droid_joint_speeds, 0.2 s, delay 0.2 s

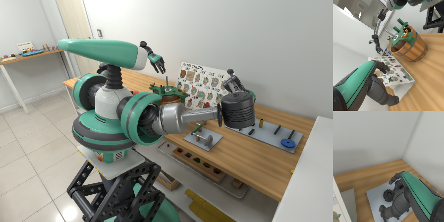R joints 132 63 -123 101 60 -58 107, 652 -327 135, 32 28 -90, 66 -75 0, 45, tips 15 6 121, 15 88 122, 6 43 74, -10 40 66, -21 39 60. L joints 108 46 -77 48 135 -95 -100, 627 284 224, 23 -29 -93, 27 94 -23, 76, tips 16 -1 124, 24 -93 126, 6 -92 125, -10 -40 66, -21 -39 60. Torso joints 152. Base. Camera -267 -662 669, 60 61 -52, 68 -73 -9

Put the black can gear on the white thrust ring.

[-0.29, -0.10, -0.01, -0.16, -0.23, 0.07, 0.33, 0.53, 0.000, 0.000, 0.000, 0.000, 0.000, 0.000, 0.000, 0.000, 0.000, 0.000, 0.000, 0.000, 0.000, 0.000, 0.000, 0.00, 0.01, 0.00, 0.01, 0.00, 0.00, 0.00, 0.21, 0.000, 0.000, 0.000, 0.000, 0.000, 0.000, 0.000, 0.000, 0.000, 0.000, 0.000, 0.000, 0.000, 0.000, 0.000, 0.000, 0.000, 0.000, 0.00]
